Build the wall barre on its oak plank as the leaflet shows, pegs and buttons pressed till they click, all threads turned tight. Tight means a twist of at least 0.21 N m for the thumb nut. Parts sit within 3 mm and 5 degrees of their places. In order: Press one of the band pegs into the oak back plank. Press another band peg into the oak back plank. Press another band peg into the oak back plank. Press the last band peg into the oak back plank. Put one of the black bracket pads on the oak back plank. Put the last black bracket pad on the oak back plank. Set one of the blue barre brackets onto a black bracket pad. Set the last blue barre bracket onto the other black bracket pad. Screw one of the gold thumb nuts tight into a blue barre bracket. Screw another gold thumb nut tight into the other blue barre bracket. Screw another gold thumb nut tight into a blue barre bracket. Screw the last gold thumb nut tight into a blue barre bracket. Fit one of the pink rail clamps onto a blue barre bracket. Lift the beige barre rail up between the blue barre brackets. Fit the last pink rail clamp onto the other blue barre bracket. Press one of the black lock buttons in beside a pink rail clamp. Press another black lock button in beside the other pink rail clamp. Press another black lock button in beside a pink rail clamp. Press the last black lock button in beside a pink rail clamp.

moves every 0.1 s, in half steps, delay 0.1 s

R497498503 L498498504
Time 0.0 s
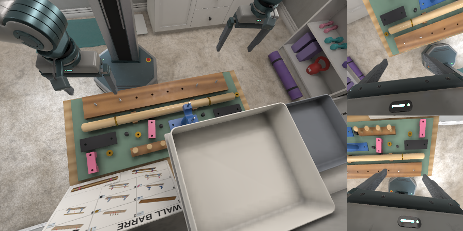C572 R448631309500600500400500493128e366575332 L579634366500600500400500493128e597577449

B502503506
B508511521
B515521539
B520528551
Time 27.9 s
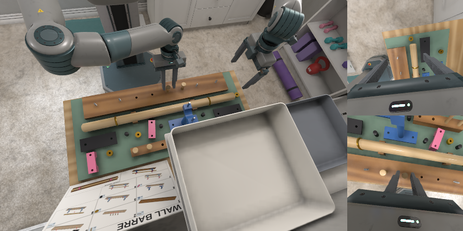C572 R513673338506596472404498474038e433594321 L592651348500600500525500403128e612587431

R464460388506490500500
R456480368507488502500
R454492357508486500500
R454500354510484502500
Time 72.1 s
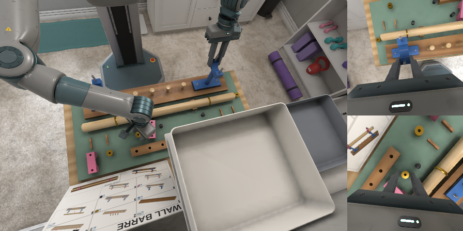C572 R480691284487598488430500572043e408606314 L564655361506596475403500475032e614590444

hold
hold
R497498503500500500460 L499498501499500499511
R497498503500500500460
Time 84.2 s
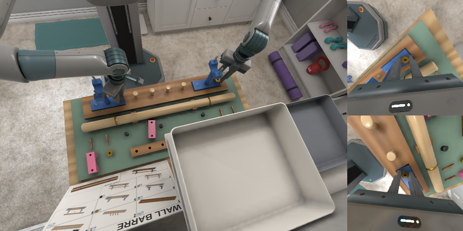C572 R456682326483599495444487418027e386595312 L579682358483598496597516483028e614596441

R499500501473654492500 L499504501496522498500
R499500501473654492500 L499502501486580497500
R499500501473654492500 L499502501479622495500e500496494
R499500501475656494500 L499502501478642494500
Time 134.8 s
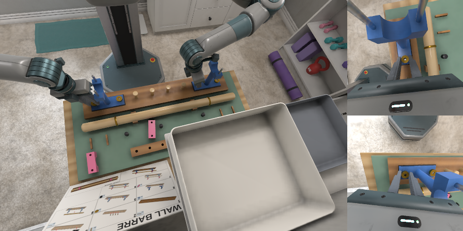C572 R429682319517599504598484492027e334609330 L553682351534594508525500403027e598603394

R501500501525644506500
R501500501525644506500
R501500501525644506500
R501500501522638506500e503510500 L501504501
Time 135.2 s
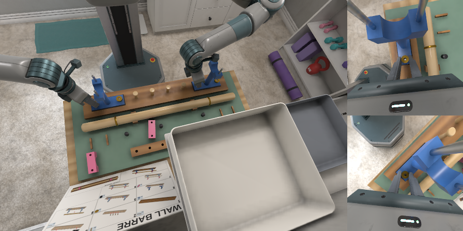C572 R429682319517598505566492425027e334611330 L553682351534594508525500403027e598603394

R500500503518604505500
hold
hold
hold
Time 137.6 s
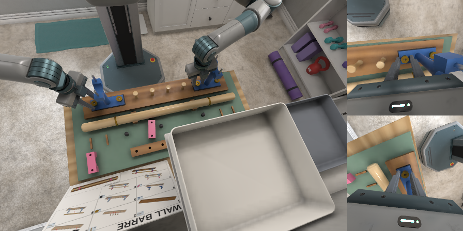C572 R429683319517599504504495600036e334605329 L552682351516599505585484551036e603609406

R499498501476356495500 L499498501473350492500
R499498501476354495500e504488496 L499498501475350494500e497518500
R499498501475354494500 L501500501475350494500
R499498501475354494500 L500498500475356494500
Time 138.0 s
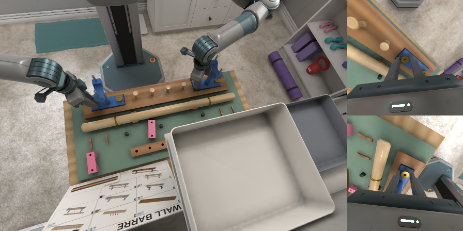C572 R429682319517599504434508574036e335603329 L552682351517598504522492597036e603612406

R499498501475356494500 L500500503482392495500
R499498501476356495500e506486495 L499498501
R500500503476356495500
R501500501476356495500 L499498501497490500500
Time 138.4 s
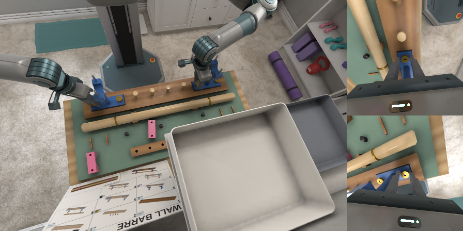C572 R429682319517598504402517506036e335602329 L552682351517598504468501595036e603614407

R500500503476356495500
R499498501475356494500e503488497
R499498501475356494500
R499498501476362495500
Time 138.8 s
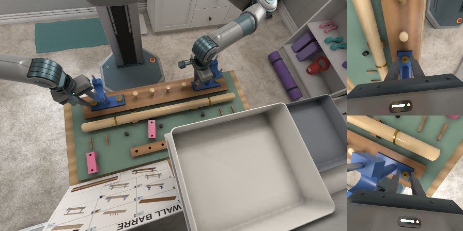C572 R429683319517599504426515435036e335600328 L552682351517599504465502594036e603614407

R500498503483398497500
R501498501489438497500
hold
R499498501
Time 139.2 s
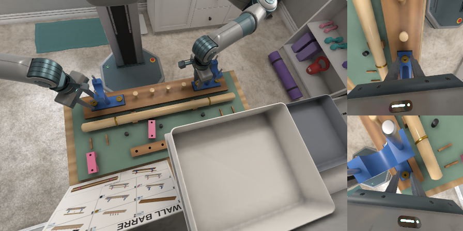C572 R429682319517599504469509405036e335600328 L552682351517599504465502594036e603614407

hold
R499498501500500500500
hold
R499498501500500500489 L499498501500500500490
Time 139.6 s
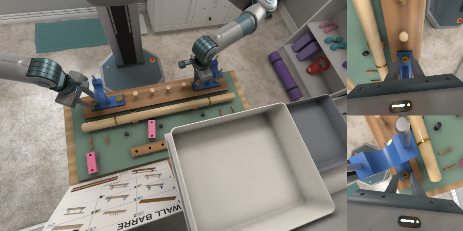C572 R429682319517598504472509405036e335600328 L552682351517599504465502594036e603614407

hold
hold
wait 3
R500498503501508501500 L499498501501508499500
R500498503508542503500 L499498501507546502500
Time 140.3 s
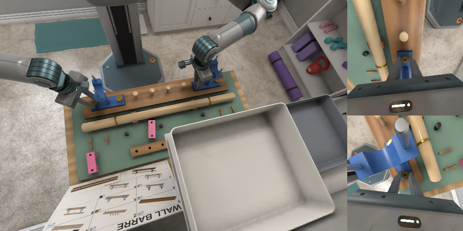C572 R429682319517598504472509405027e335600328 L552682351517599504465502594028e603614407

R500498503515584505500 L499500501515590505500e502486496
R500500503521618505500 L499500501521626505500
R500500503524636505500e500506500 L500500503525642506500
R500500503524642505500 L501498501527650505500
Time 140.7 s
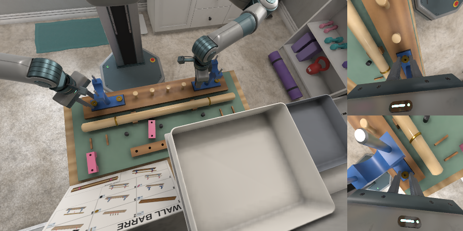C572 R429682319516599504435514425027e335601328 L552683351517599504509495599028e603612406

R500500503524644505500 L501498501527652505500
R500500503524644505500 L501498501525654506500e500480494
R500500503525644504500 L500498503525654506500
R500500503525644504500e497512503 L500498503525654506500
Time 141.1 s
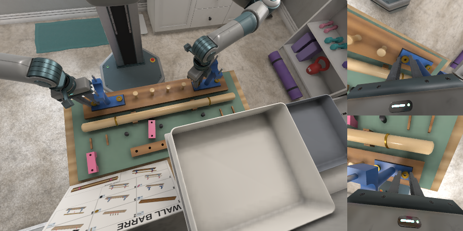C572 R429682318516599504402516492027e335602329 L552682351517599504577484561028e603609406

R500500503527644505500 L500498503527652505500
R500500503527644505500 L500498503527652505500e499478490
R500500503525646506500 L500500503527652505500
R500500503524646505500e503506500 L501500501527654505500
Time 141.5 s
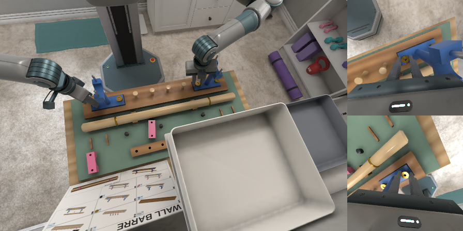C572 R429683319517599505424510564027e334604329 L552682351517599504597484484028e603606405

R500498503524646505500 L501500501527654505500
R501498501524644505500 L501498501527654505500
R501498501525644506500 L501498501527654505500
R501500501525644506500 L501498501528654507500e500484494
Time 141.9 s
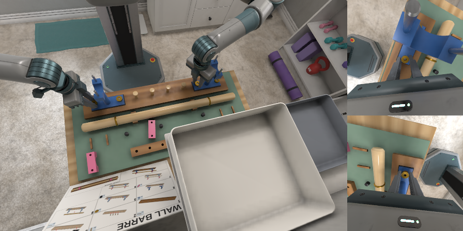C572 R429683319517598504489498599027e334605329 L552683351517598504555494417028e603604405

R501500501525646506500 L501498501528654507500
R501498501524646505500e501512501 L500498503527654505500
R501498501524646505500 L499498501525654506500
R501500501524644505500 L499498501525654506500e496478490
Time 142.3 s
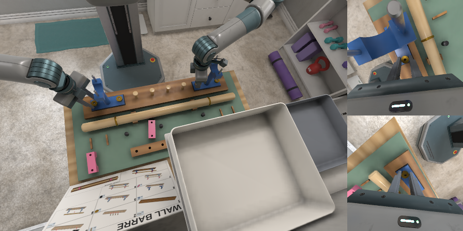C572 R429683319516599504561486578027e334607329 L552683351517598504477508403028e603602404

R500500503524644505500e501510501 L500500503528652507500
R500500503524644505500 L500500503527652505500
R500500503524646505500 L500500503527654505500
R500500503525646506500e503512500 L500498503527654505500
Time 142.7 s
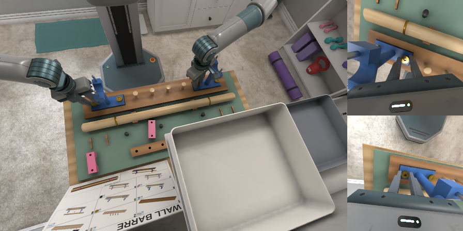C572 R429683319516599504598483512027e334609330 L552683351516599504414516451028e603598403

R500500503525646506500 L500498503527654505500
R500500503525644506500 L500498503527654505500
R500500503524644505500e501512501 L500498503525646504500
R501500501524644505500 L500498503520608503500
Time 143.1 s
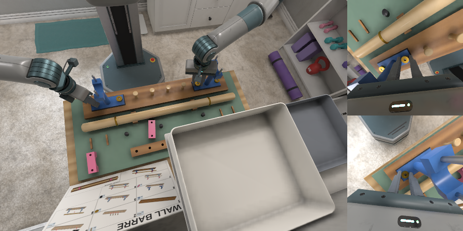C572 R429683319516599504578490439027e334611330 L552683351516599504406514530028e603597403

R501500501524638505500 L501498501513564502500
R501498501518602505500
R501498501511562503500
hold
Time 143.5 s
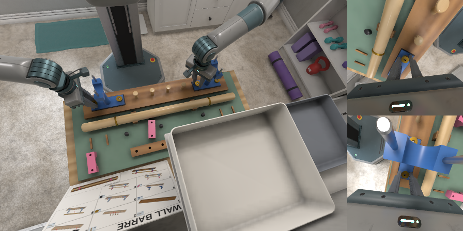C572 R429683319516599504524500403027e334612330 L552683351517599505423510563028e603596402

hold
hold
hold
R500498503492458497509e497492500 L501500501490456498508
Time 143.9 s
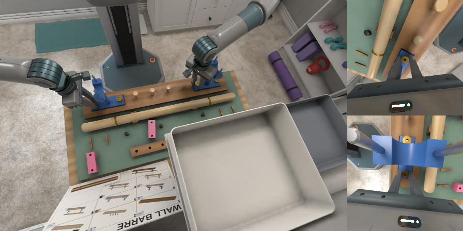C572 R429683319516599504516502401027e334612330 L552683351517598505424510564028e603596402

R500498503485414495500 L501498501483410497500
R500498503480378494500 L500498503478372494500e500508500
R499498501478362494500 L497498503475354494500
R499498501476358495500 L499498501475348494500
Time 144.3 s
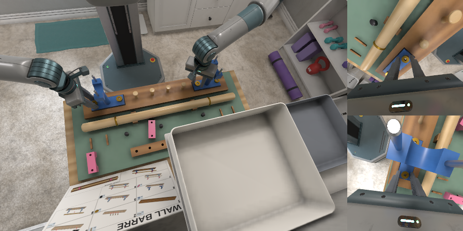C572 R429683319517599504555494417036e334611330 L553683351517599504404515525036e603597403

R499498501475356494500e502484496 L499498501473346492500
R499498501475356494500 L500498503473346492500
R500498503475356494500 L499498501473346492500
R499498501475356494500 L499498501472346493500e500516503
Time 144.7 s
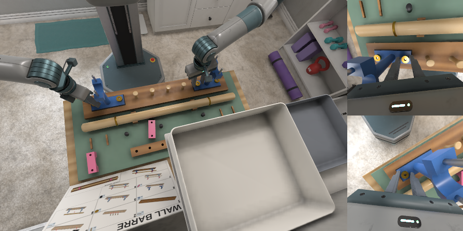C572 R429683319517599504596485478036e334609330 L552683351517598504418517446036e603600403

R499498501475354494500 L499498501473346495500
R499498501475354494500 L499498501473346495500
R500500503476354495500 L500500503473346495500e500514503
R501500501476356495500e503490494 L500500503472346493500
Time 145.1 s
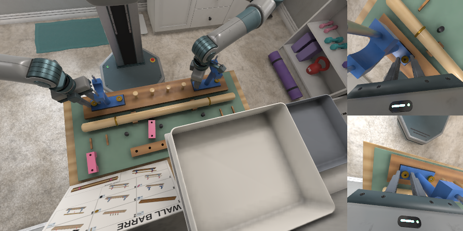C572 R429683319517599504583484553036e334607330 L552683351517599504484507402036e603602404

R501498501476356495500 L501498501473346492500
R500498500475356494500 L499498501473346492500
R499498501475356494500 L499498501475346494500
R499498501476354492500e500488497 L499498501472346493500e499516501
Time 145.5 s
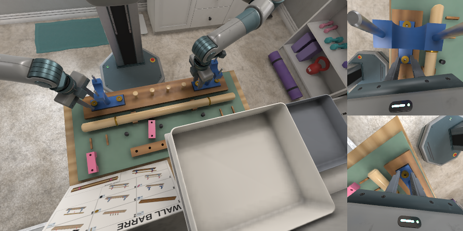C572 R429683319516599504522492597036e334606329 L552683351517598504561493421036e603605404

R499498501476354492500 L499498501472346493500
R499498501476354495500 L500498503472346493500
R499498501475356494500 L500498503473346495500
R500498503475356494500e504486496 L500498500473346495500
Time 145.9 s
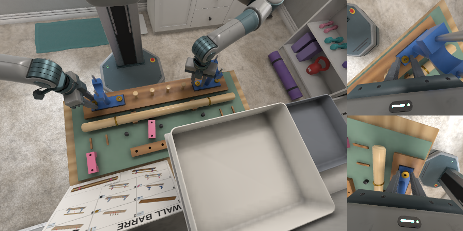C572 R429683319517598504448505585036e334604329 L552682351517598504598484491036e603607405

R500498503475356494500 L499500501475346494500
R500498503475356494500 L500498500475346494500e496516498
R499498501476356495500 L499498501473346492500
R499498501476356495500 L499498501473346492500
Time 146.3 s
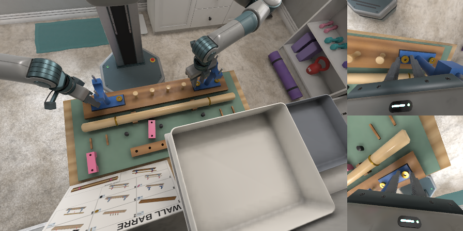C572 R429683319517598504404516525036e335602329 L552683351516599504572485567036e603610406

R499498501476354495500 L500498503473346492500e497518500
R499500501475354494500e503492497 L500500503475346494500
R499498501475354494500 L499498501475352494500
R499498501475356494500 L499498501482390495500
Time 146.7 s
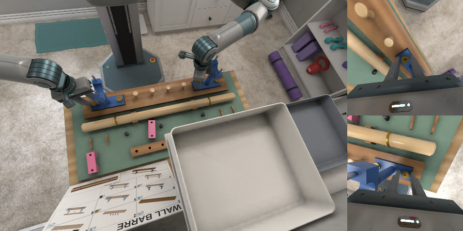C572 R429683319517598505415517450036e335601328 L552683351517598504500496600036e603613406

R500498503476362495500e506486495 L499498501
R500500503482398495500
L500500503497490500500
R500498500496474498500
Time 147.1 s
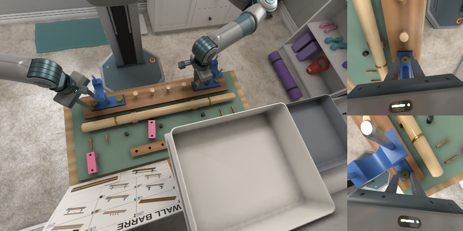C572 R429683319517598505465510407036e335599328 L552683351517598505463502593036e602614406

hold
hold
hold
hold
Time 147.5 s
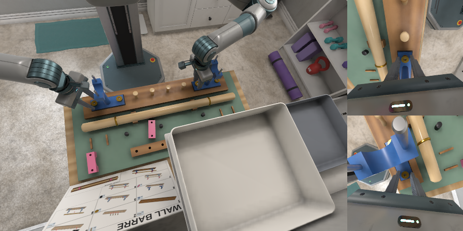C572 R429683319517598505472509404036e335599328 L552683351517599504462503593036e603614407

R499498501500500500489 L499498501500500500490
hold
hold
hold
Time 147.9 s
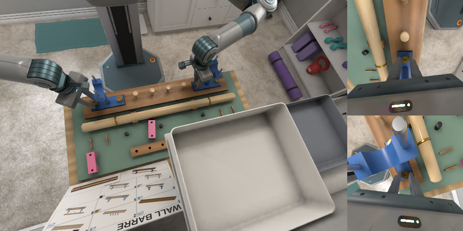C572 R429683319517598505472509404027e335599328 L552683351517599504462503593027e603614407

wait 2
R499498501500508500500 L499496501501508499500
R499498501507542502500 L499496501507546502500
R499498501514584503500 L499498501515590505500
R499498501520618506500 L499498501521626505500e500482494
R499498501522636506500 L499498501525644506500
